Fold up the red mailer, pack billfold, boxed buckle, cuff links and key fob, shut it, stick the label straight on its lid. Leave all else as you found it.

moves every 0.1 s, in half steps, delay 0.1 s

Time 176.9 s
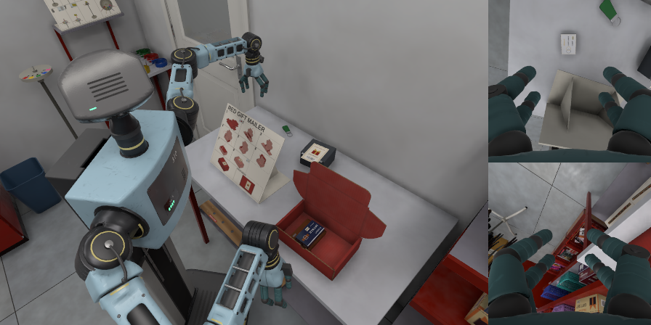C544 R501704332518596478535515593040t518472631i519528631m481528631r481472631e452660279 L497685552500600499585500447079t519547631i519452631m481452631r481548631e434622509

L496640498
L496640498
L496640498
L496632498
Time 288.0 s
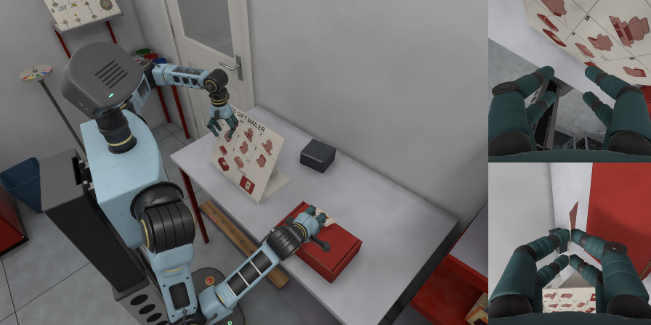C544 R536697384556553564460585465000t519495630i519507631m481505630r481492629e442694314 L466681481500600500595500469036t519526632i519474631m481474631r481526631e398629513

R486498565502486501500e523510531 B503496473
R489500564502488501500e522510533 B502496473
R489498564503488499500 B502497473
R486498565501486498500 B502497474
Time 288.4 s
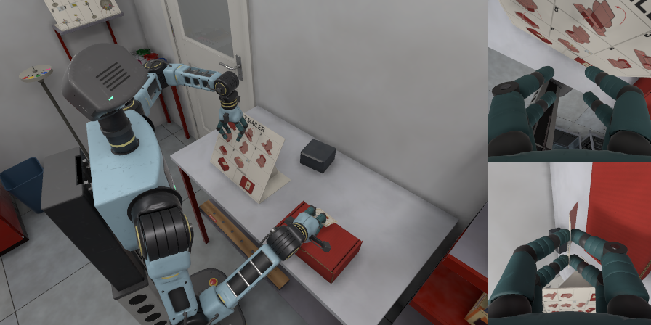C544 R536697384556553564459585465000t519495630i519507631m481505630r481492629e442695315 L475681475500600500592500462036t519526632i519474631m481474631r481526631e409629512

R486498565500486500500 B502496474
R488498565500486500500 B502496474
R490500562500488500500 B502496474
R490500562500486500500 B502497475
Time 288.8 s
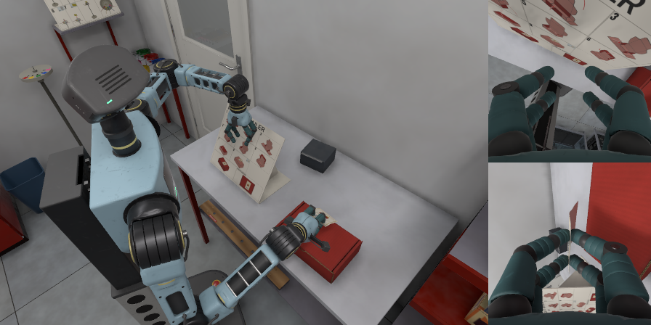C544 R536697384556553564460585465000t519495630i519507631m481505630r481492629e442696315 L483681468500600500589500455036t519526632i519474631m481474631r481526631e420629510

R487498563500486500500 B502497475
R485498562500486500500 B503497475
R488498561500488500500 B502496475
R489498559501488498500 B502496476
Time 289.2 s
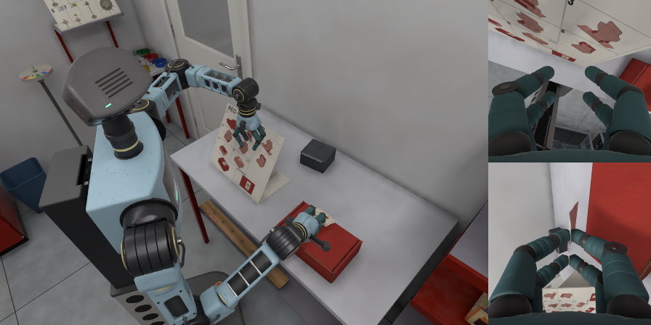C544 R536697384555553564460585465000t519495630i519507631m481505630r481492629e443696315 L490681461500600500586500449036t519526632i519474631m481474631r481526631e431629507

R490498557501488498500 B502497476
R488498556501488498500 B502497476
R488498556502488501500e516502530 B502497477
R489498555502488501500 B502497478
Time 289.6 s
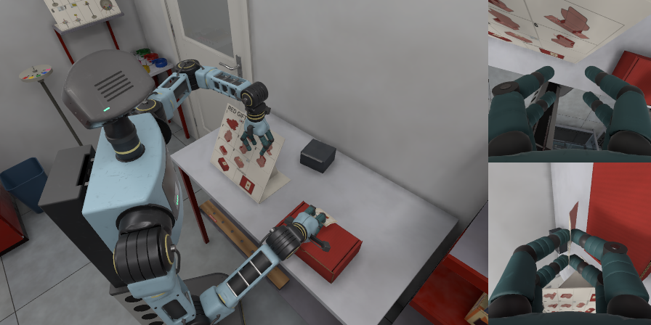C544 R536697384556553564460585465000t519495630i519507631m481505630r481492629e442697315 L497681454500600500582500443036t519526632i519474631m481474631r481526631e441629504

R490498553500488500500 B502497479
R490500553500490500500 B502497479
R490498548500490500500 B502497479
R490498548500490500500 B502497480
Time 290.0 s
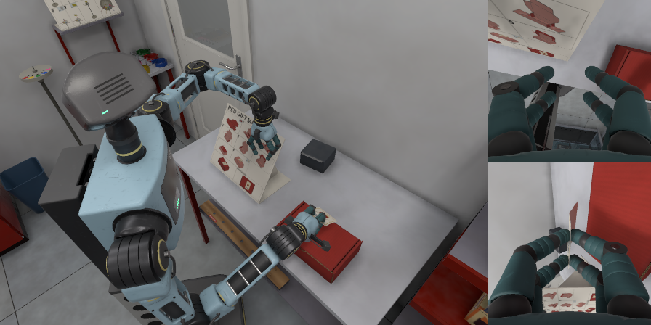C544 R536697385556553564460585465000t519495630i519507631m481505630r481492629e442697316 L502681447500600500578500438036t519526632i519474631m481474631r481526631e449629501

R491498547500490500500 B501497481
R492498545500490500500 B501498482
R491500542500492500500 B501498483
R491498540500492500500 B502498484
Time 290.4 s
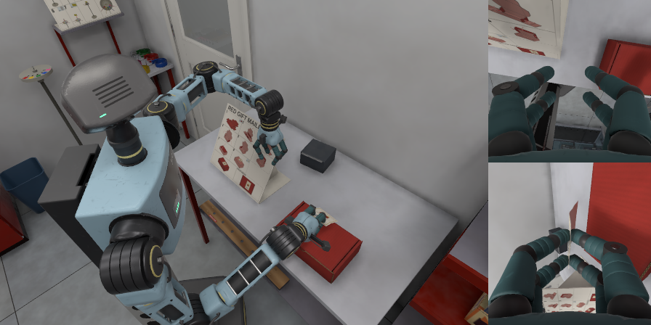C544 R536697385555553564460585465000t519495630i519507631m481505630r481492629e442696317 L506681441500600500575500434036t519526632i519474631m481474631r481526631e456629497

R492498539500492500500 B502498484
R492498534502492501500 B501498485
R492498534503492499500 B501498486
R491498531501492498500 L496498498 B501498487
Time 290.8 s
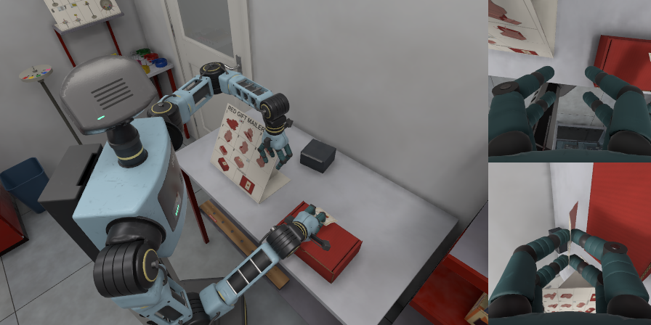C544 R536697385555553564460585465000t519495630i519507631m481505630r481492629e442696317 L510681436500600500572500430036t519526632i519474631m481474631r481526631e462629494

R492498530 B501498488
R494500526500494500500 B501498489
R495500524 B501499489
R494500522500494500500e506498516 B501499490
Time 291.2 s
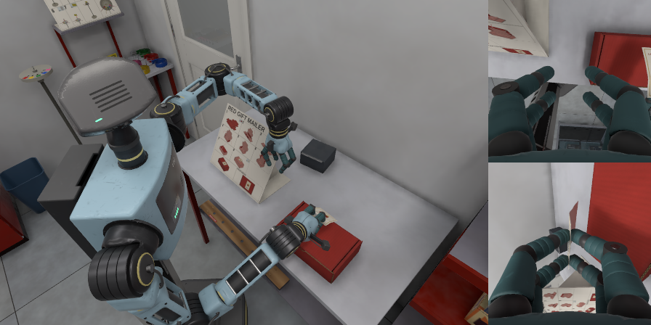C544 R536697385555553565460585465000t519495630i519507631m481505630r481492629e442696317 L512681431500600500569500428036t519526632i519474631m481474631r481526631e466629492

R495498520 B501499492
R494496517500496500500 B501499493
R495498515 B500499494
R497498512 B500499495
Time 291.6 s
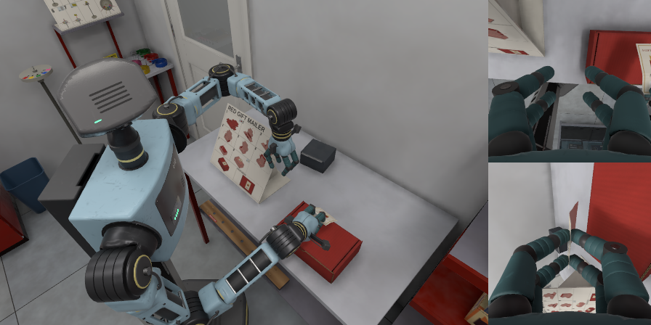C544 R536697385555553564460585465000t519495630i519507631m481505630r481492629e441695318 L514681428500600500567500426036t519526632i519474631m481474631r481526631e469629490

R496498509500498500500 B500499496
R496498507 B500500497
B500500498
hold
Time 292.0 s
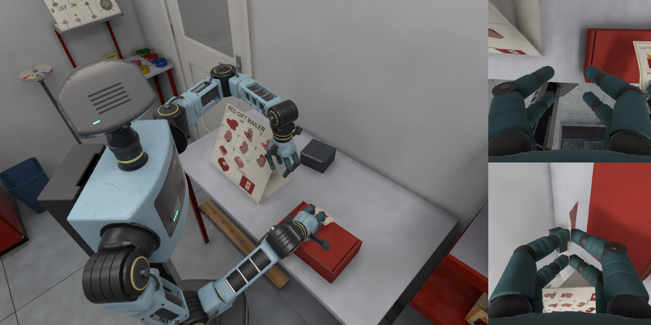C544 R536697385555553564460585465000t519495630i519507631m481505630r481492629e441695318 L514681427500600500567500425036t519526632i519474631m481474631r481526631e470629489

hold
hold
R497504496 L526516479
R497508496498500499500 L557534461
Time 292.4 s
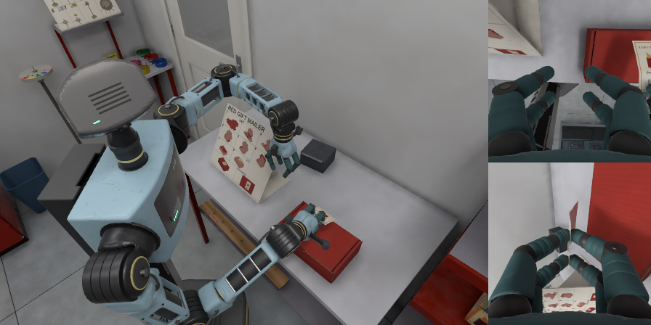C544 R536697386555553564460585465000t519495630i519507631m481505630r481492629e441695318 L515681427500600500567500425036t519526632i519474631m481474631r481526631e471629489

R497512496 L582548446
R498512495497500496500 L589552441
R497512496 L589552441
R495512496 L587550440
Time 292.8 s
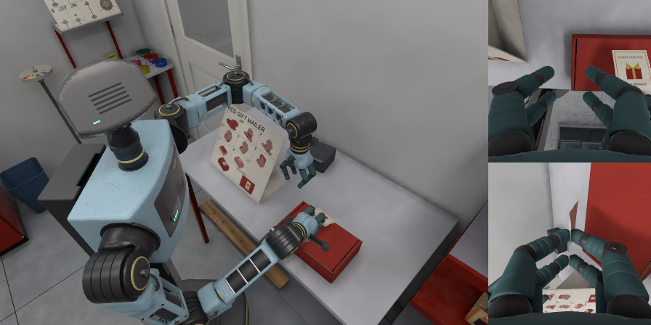C544 R536699385556553564461585464000t519495630i519507631m481505630r481492629e440695317 L530690418499600500567501425036t519526632i519474631m481474631r481526631e483633478

R495512497499500497500 L586550442
R495512496497500496500 L586552442500502496500
R495514496 L586552442
R497516496 L583552445
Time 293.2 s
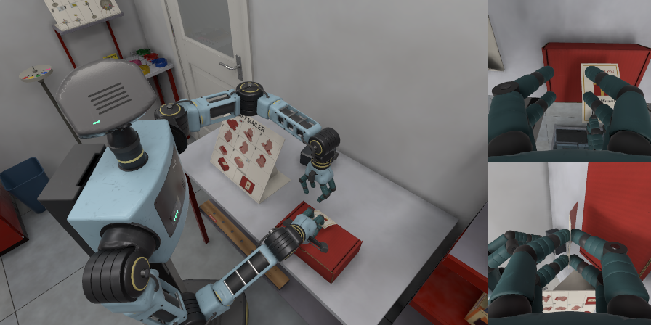C544 R535702385557553563462585462000t519495630i519507631m481505630r481492629e439696317 L545698408499600500566501425036t519526632i519474631m481474631r481526631e492637463

R496522498498498499500 L563552453
R496530498 L541550462
R495536497 L515548474
R493540496498500499500 L498544481
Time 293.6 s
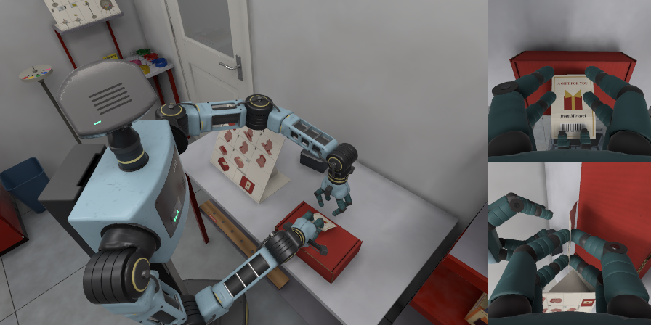C544 R535706384556553563463585462000t519495630i519507631m481505630r481492629e438696316 L554707401499600500566501425036t519526632i519474631m481474631r481526631e496641451

R488538492496500503500 L487540485
R486536489496502505500 L481536484
R486532489495502506500 L477532482
R487530489495500506500 L475530479500500500500
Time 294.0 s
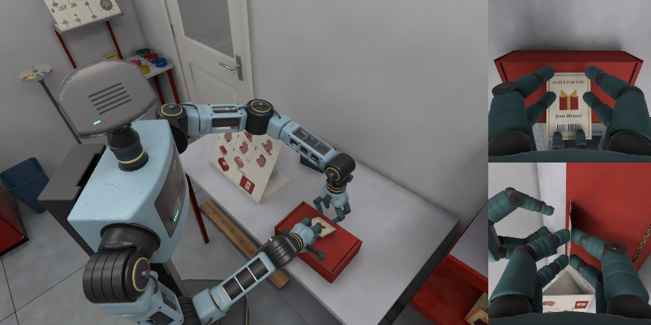C544 R534713383556556561461583460000t519495630i519507631m481505630r481492629e436697314 L551714399500600500566500425036t519526632i519474631m481474631r481526631e496644450

R490526493495500506500 L475528479
R492522494495500506500 L475526479
R494514495 L482518487
R496506498496500503500 L488510492
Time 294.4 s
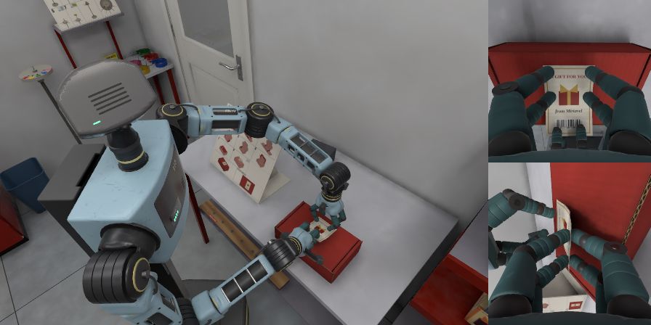C544 R532717382554559560458580458000t519495630i519507631m481505630r481492629e435697314 L548718396500600500566500425036t519526632i519474631m481474631r481526631e496646449

hold
hold
R498498499
hold
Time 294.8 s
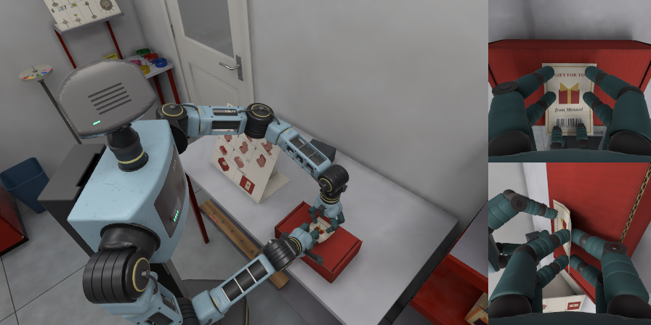C544 R532717382553560559458580457000t519495630i519507631m481505630r481492629e436697314 L547719395500600500566500425036t519526632i519474631m481474631r481526631e496646449

hold
hold
L498498499
R498498499
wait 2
R496500498499500502500 L496504498
R496502498498500504500 L495512497
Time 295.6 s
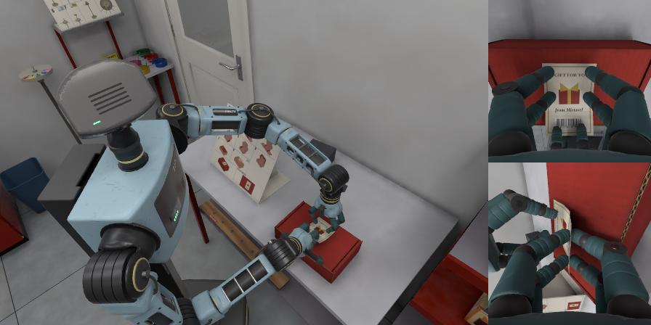C544 R532717382553560559458580457000t519495630i519507631m481505630r481492629e436696314 L547719395500600500566500425036t519526632i519474631m481474631r481526631e496646449

R498504499 L495520497
R498504499496500505500 L495522497
R498504499 L495522497
R498504499496502505500 L495520497
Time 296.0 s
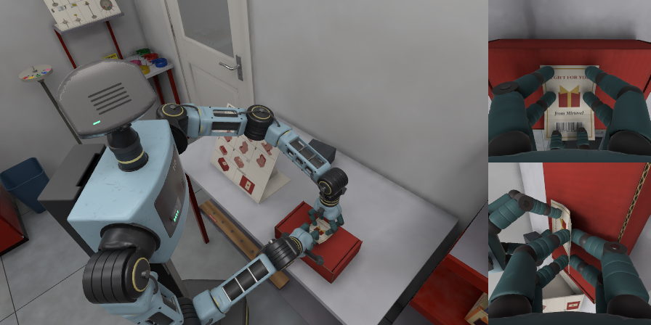C544 R532718382552563558456578455000t519495630i519507631m481505630r481492629e437696314 L547722395500600500566500425036t519526632i519474631m481474631r481526631e495648448

L495514497
hold
L496510498
R498498499
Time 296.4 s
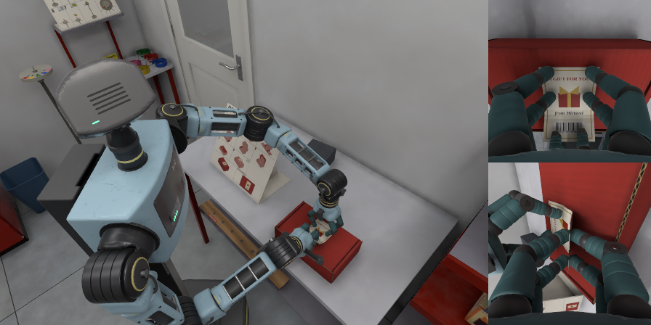C544 R532719382551564557454577455000t519495630i519507631m481505630r481493629e437696315 L547723394500600500566500425036t519526631i519474631m481474631r481526631e495648448

hold
Lt499501500m500501501r500501501
Lt499501499
hold
hold
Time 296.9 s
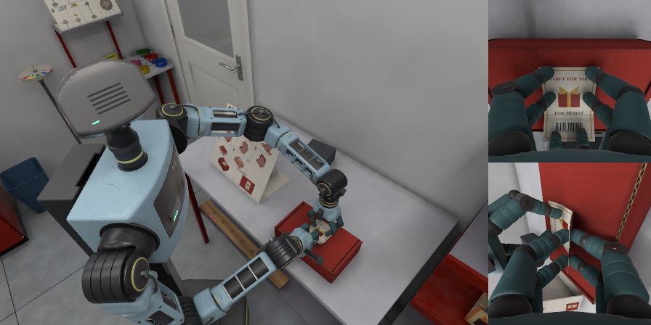C544 R532719382551564557454577455000t519495630i519507631m481505630r481493629e437696315 L547723394500600500566500425036t518526631i519474631m481474631r481526631e495648448

Lr500501501
Rt499500500i500499499m500500499r500502500 Lt500500501
Rt500499500i500499500m500499500r500499500
Rt500498500i500502500m500502500r500498500
